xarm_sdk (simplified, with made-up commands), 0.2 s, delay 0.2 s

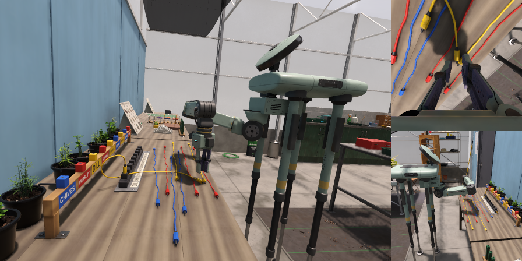R 533 231 886, -2 2 -100, -82 -57 0, 21. Base. Camera 682 1023 1174, -14 -98 -16, -99 13 8
arm.set_servo_cartesian([532.9, 231.1, 886.3, -180.0, 1.7, -55.2])
arm.set_gripper_position(152)
base.move(0.0, 0.0, 0.0)

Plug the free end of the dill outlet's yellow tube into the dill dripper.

arm.set_servo_cartesian([519.4, 274.3, 849.5, -180.0, 1.7, -54.2])
arm.set_gripper_position(48)
base.move(0.0, 0.1, 0.0)
